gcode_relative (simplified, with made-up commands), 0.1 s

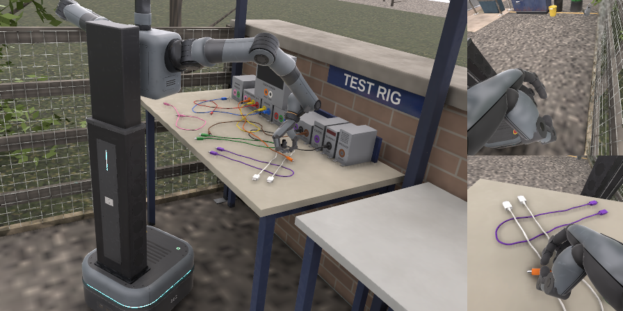R 251 -584 870, -13 -45 -88, -72 65 -22, 0, tips 17 31 107, 24 48 108, 6 44 75, -13 41 66. L 281 439 992, 5 47 -88, 97 18 15, 18, tips 17 -22 108, 26 -71 109, 6 -44 74, -13 -41 66. Base. Camera -1252 -1207 1568, 79 46 -41, 53 -85 7

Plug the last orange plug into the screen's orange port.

T1 G91 G1 X-0.2 Y0.1 Z1.2 A0.0 B0.0 C0.0 S0.3
T1 M100 (thumb) 0.0 1.9 0.2
T1 M100 (ring) 0.0 0.0 1.2
T2 G91 G1 X0.0 Y0.0 Z0.0 A0.0 B0.0 C0.0 S18.4
